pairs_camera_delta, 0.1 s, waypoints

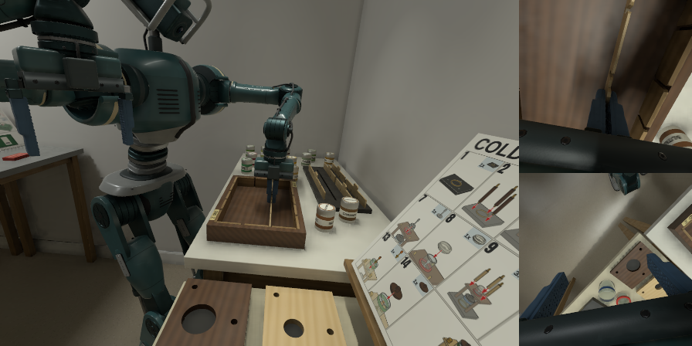R -264 -48 366, -6 95 32, 65 -21 73, 110. L 37 77 732, -6 95 31, 100 7 -5, 3. Base. Camera 347, 5 -95 -32

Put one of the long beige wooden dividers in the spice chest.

R: position x=+0 y=+0 z=+0 | L: position x=+0 y=+0 z=+0 rotation rx=+0.5 ry=-0.4 rz=-0.2 grip=+17 | base forward=+0 left=+0 turn_left=+0.0
